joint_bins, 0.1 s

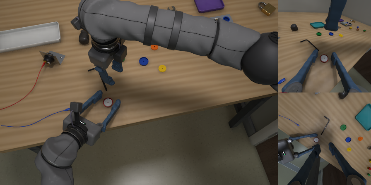R joints 79 2 -71 41 107 -115 55, 686 -47 120, 0 0 -100, 34 -94 0, 31. L joints 45 22 -52 66 -94 52 -78, 670 1 20, 30 -83 -47, -94 -34 0, 50. Camera 371 136 801, 30 -27 -92, -67 -74 0

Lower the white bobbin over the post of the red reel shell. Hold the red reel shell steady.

128 128 128 128 128 128 128 64 128 128 128 129 128 128 129 102
